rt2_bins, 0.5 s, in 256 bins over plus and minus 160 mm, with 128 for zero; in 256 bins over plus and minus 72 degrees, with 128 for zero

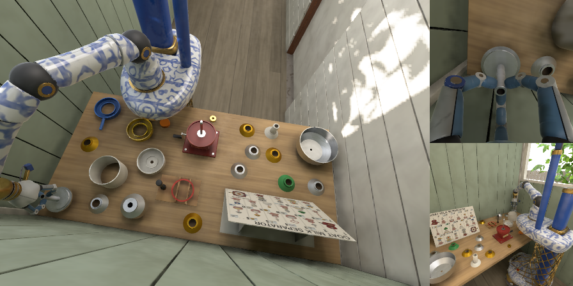R 617 -263 117, 0 0 -100, 28 96 0, 14, tips 0 -16 131, 13 7 131, -13 7 131. Base. Camera 622 351 942, -39 0 -92, -16 99 6

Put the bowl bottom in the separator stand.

0 91 194 177 128 128 128 254 128 131 126 125 126 125 131 126 125 128 128 128
